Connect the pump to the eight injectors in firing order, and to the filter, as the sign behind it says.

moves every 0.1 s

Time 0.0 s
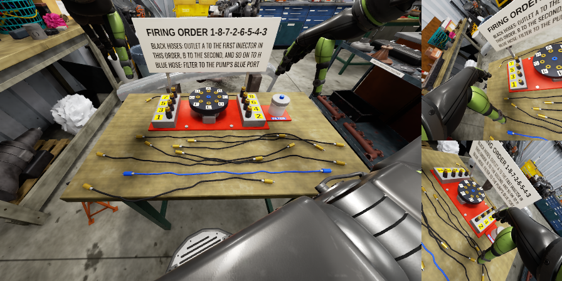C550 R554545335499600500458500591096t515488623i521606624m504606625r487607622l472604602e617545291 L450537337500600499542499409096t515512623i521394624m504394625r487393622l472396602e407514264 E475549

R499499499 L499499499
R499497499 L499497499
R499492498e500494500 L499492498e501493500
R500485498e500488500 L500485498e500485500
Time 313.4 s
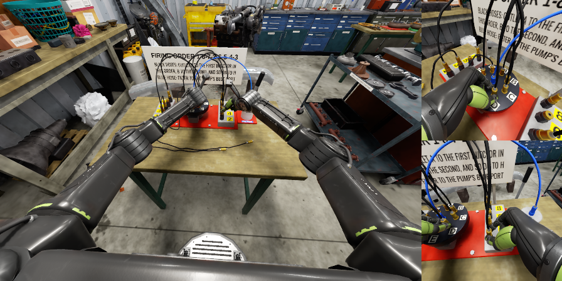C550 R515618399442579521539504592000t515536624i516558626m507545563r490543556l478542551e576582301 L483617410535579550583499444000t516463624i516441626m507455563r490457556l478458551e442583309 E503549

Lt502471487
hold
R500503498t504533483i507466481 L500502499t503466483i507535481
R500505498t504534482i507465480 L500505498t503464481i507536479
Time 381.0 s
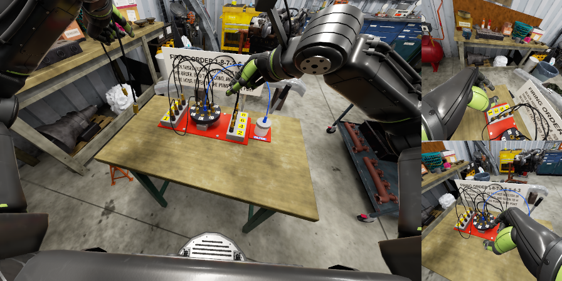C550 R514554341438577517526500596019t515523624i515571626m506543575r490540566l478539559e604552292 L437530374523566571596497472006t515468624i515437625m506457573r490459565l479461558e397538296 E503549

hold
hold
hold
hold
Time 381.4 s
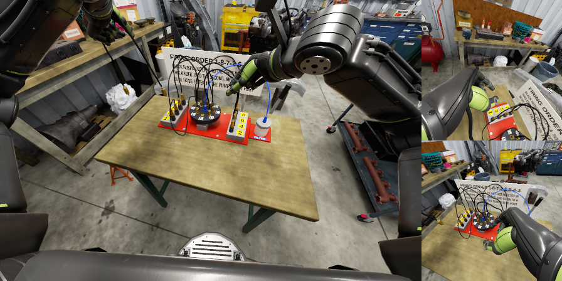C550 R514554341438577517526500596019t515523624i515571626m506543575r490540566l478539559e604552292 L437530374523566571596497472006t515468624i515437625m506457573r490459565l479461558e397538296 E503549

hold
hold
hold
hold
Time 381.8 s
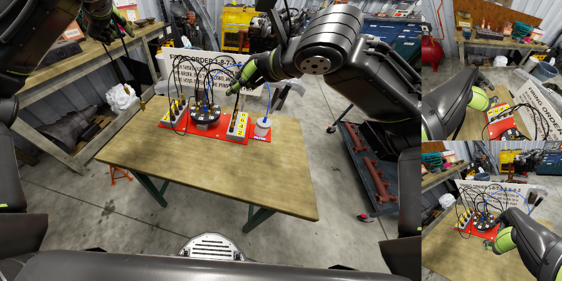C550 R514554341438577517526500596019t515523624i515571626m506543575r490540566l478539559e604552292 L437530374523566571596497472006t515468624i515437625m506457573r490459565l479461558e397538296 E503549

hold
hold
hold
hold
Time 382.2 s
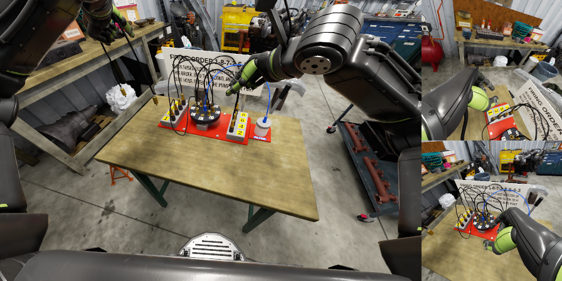C550 R514554341438577517526500596019t515523624i515571626m506543575r490540566l478539559e604552292 L437530374523566571596497472006t515468624i515437625m506457573r490459565l479461558e397538296 E503549

hold
hold
hold
hold
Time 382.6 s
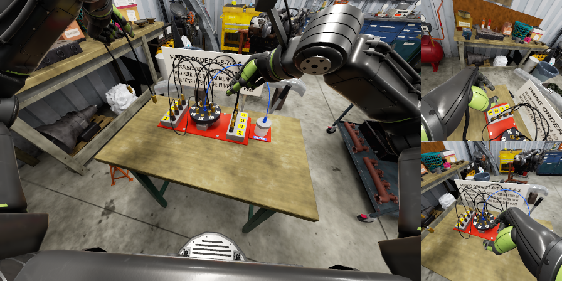C550 R514554341438577517526500596019t515523624i515571626m506543575r490540566l478539559e604552292 L437530374523566571596497472006t515468624i515437625m506457573r490459565l479461558e397538296 E503549

hold
hold
hold
hold
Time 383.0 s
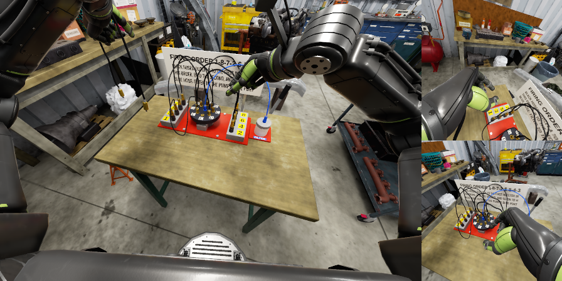C550 R514554341438577517526500596019t515523624i515571626m506543575r490540566l478539559e604552292 L437530374523566571596497472006t515468624i515437625m506457573r490459565l479461558e397538296 E503549

hold
hold
hold
hold
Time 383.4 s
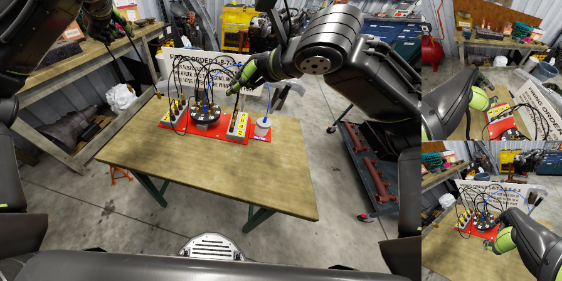C550 R514554341438577517526500596019t515523624i515571626m506543575r490540566l478539559e604552292 L437530374523566571596497472006t515468624i515437625m506457573r490459565l479461558e397538296 E503549

hold
hold
hold
hold
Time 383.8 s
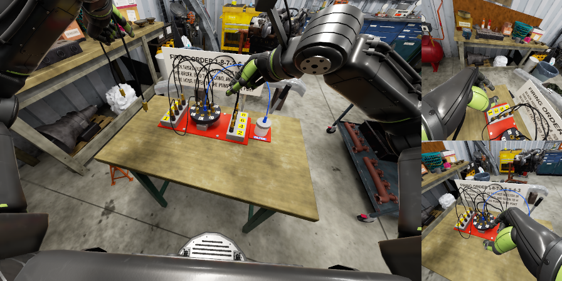C550 R514554341438577517526500596019t515523624i515571626m506543575r490540566l478539559e604552292 L437530374523566571596497472006t515468624i515437625m506457573r490459565l479461558e397538296 E503549

hold
hold
hold
hold
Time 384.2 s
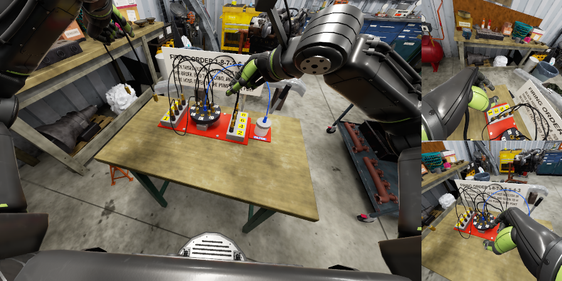C550 R514554341438577517526500596019t515523624i515571626m506543575r490540566l478539559e604552292 L437530374523566571596497472006t515468624i515437625m506457573r490459565l479461558e397538296 E503549

hold
hold
hold
hold
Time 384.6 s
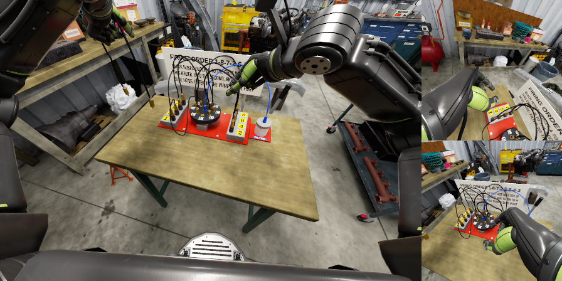C550 R514554341438577517526500596019t515523624i515571626m506543575r490540566l478539559e604552292 L437530374523566571596497472006t515468624i515437625m506457573r490459565l479461558e397538296 E503549

hold
hold
hold
hold
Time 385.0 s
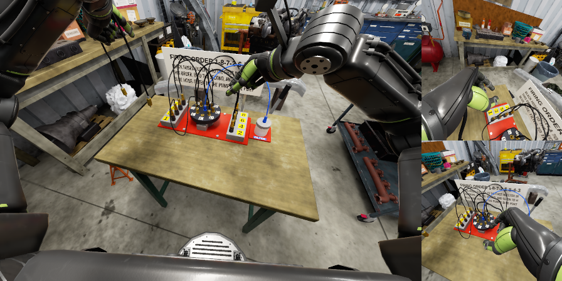C550 R514554341438577517526500596019t515523624i515571626m506543575r490540566l478539559e604552292 L437530374523566571596497472006t515468624i515437625m506457573r490459565l479461558e397538296 E503549

hold
hold
hold
hold
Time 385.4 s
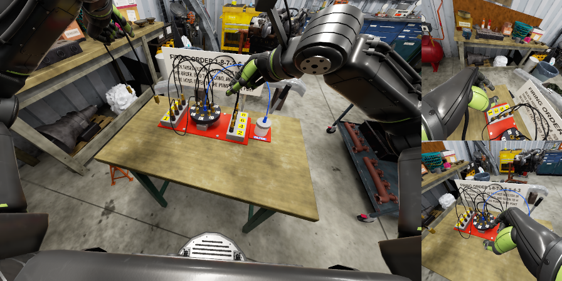C550 R514554341438577517526500596019t515523624i515571626m506543575r490540566l478539559e604552292 L437530374523566571596497472006t515468624i515437625m506457573r490459565l479461558e397538296 E503549

hold
hold
hold
hold
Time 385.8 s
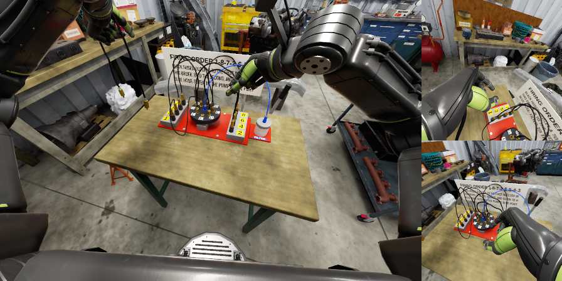C550 R514554341438577517526500596019t515523624i515571626m506543575r490540566l478539559e604552292 L437530374523566571596497472006t515468624i515437625m506457573r490459565l479461558e397538296 E503549

hold
hold
hold
hold
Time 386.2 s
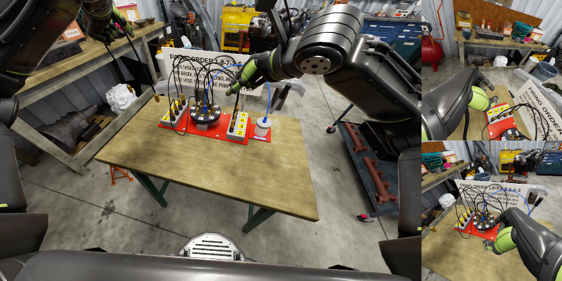C550 R514554341438577517526500596019t515523624i515571626m506543575r490540566l478539559e604552292 L437530374523566571596497472006t515468624i515437625m506457573r490459565l479461558e397538296 E503549

hold
hold
hold
hold
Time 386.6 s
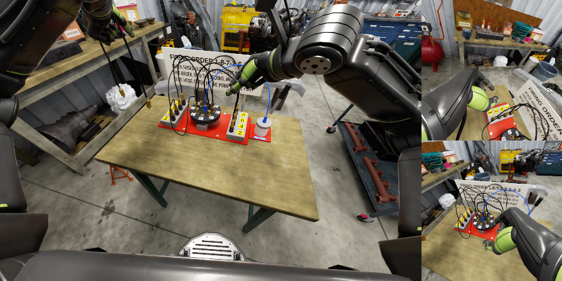C550 R514554341438577517526500596019t515523624i515571626m506543575r490540566l478539559e604552292 L437530374523566571596497472006t515468624i515437625m506457573r490459565l479461558e397538296 E503549

hold
hold
hold
hold
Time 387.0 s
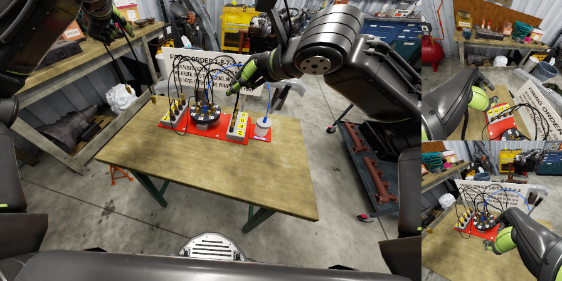C550 R514554341438577517526500596019t515523624i515571626m506543575r490540566l478539559e604552292 L437530374523566571596497472006t515468624i515437625m506457573r490459565l479461558e397538296 E503549

hold
hold
hold
hold
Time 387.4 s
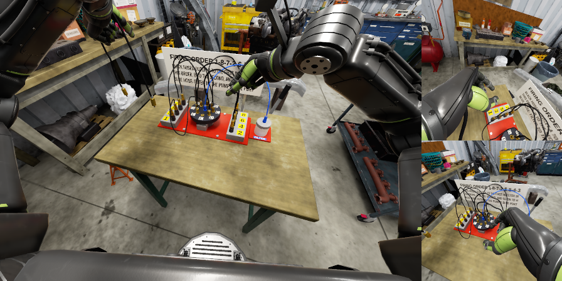C550 R514554341438577517526500596019t515523624i515571626m506543575r490540566l478539559e604552292 L437530374523566571596497472006t515468624i515437625m506457573r490459565l479461558e397538296 E503549

hold
hold
hold
hold
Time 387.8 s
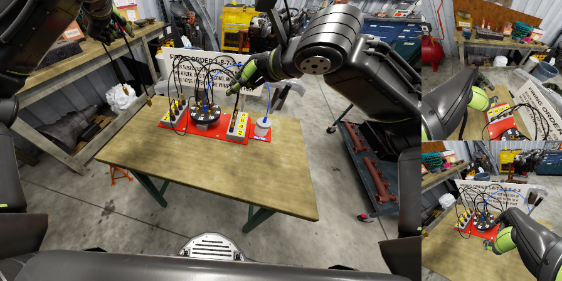C550 R514554341438577517526500596019t515523624i515571626m506543575r490540566l478539559e604552292 L437530374523566571596497472006t515468624i515437625m506457573r490459565l479461558e397538296 E503549

hold
hold
hold
hold
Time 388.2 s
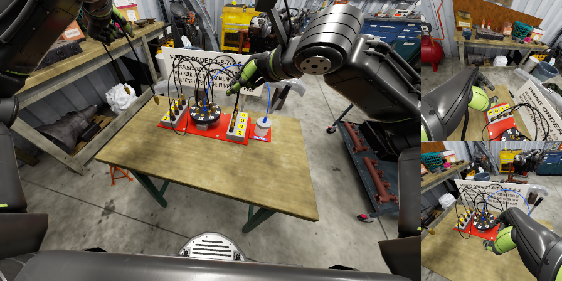C550 R514554341438577517526500596019t515523624i515571626m506543575r490540566l478539559e604552292 L437530374523566571596497472006t515468624i515437625m506457573r490459565l479461558e397538296 E503549

hold
hold
hold
hold
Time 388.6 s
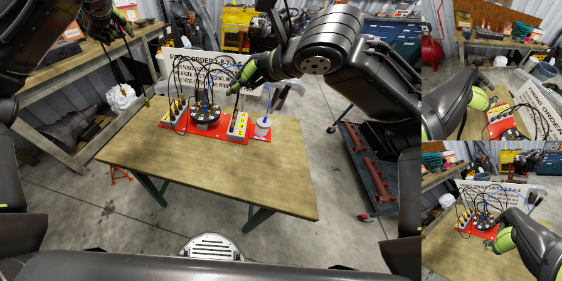C550 R514554341438577517526500596019t515523624i515571626m506543575r490540566l478539559e604552292 L437530374523566571596497472006t515468624i515437625m506457573r490459565l479461558e397538296 E503549

hold
hold
hold
hold
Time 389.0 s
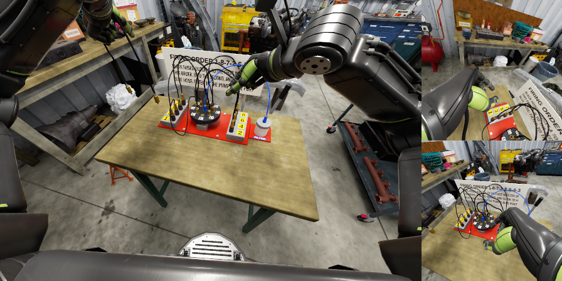C550 R514554341438577517526500596019t515523624i515571626m506543575r490540566l478539559e604552292 L437530374523566571596497472006t515468624i515437625m506457573r490459565l479461558e397538296 E503549

hold
hold
hold
hold
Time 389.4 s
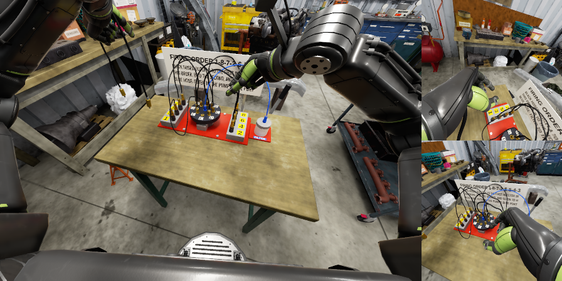C550 R514554341438577517526500596019t515523624i515571626m506543575r490540566l478539559e604552292 L437530374523566571596497472006t515468624i515437625m506457573r490459565l479461558e397538296 E503549

hold
hold
hold
hold
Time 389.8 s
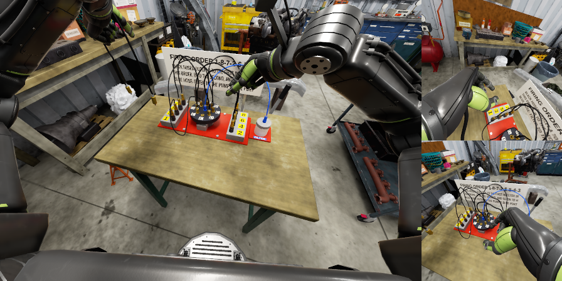C550 R514554341438577517526500596019t515523624i515571626m506543575r490540566l478539559e604552292 L437530374523566571596497472006t515468624i515437625m506457573r490459565l479461558e397538296 E503549

hold
hold
hold
hold
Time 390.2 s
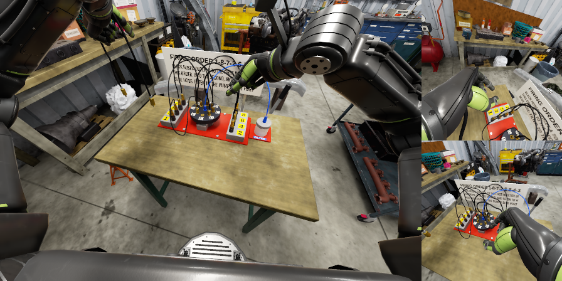C550 R514554341438577517526500596019t515523624i515571626m506543575r490540566l478539559e604552292 L437530374523566571596497472006t515468624i515437625m506457573r490459565l479461558e397538296 E503549

hold
hold
hold
R493501500
